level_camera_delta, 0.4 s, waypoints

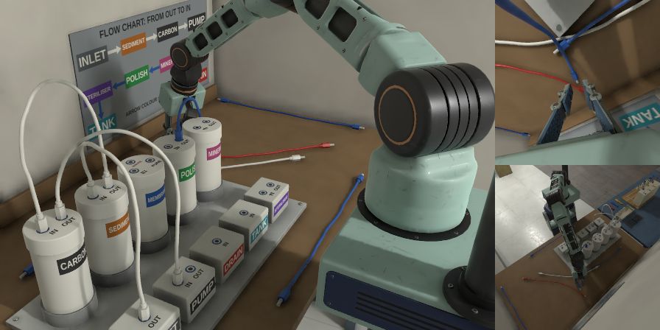R -189 569 1180, -22 93 30, -80 0 -59, 26. Base. Camera 626, 0 48 88, 100 -1 0

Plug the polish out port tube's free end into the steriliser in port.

R502527500500494500500
